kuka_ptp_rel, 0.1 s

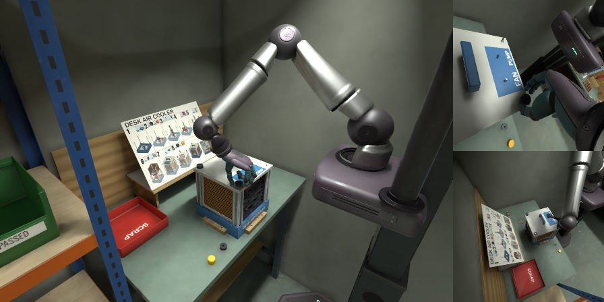R joints -6 53 39 95 -30 83 -164, 382 178 256, 0 1 -100, -74 -67 0, 35, tips 15 22 124, 24 71 125, 6 71 126, -10 40 66, -21 39 59. Torso joints 921. Base. Camera -19 760 735, 55 -70 -46, -78 -62 1

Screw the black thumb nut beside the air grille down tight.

PTP_REL {A1 -0.08, A2 0.01, A3 0.09, A4 0.06, A5 -0.32, A6 0.07, A7 -0.28}
GRIP(34.8)
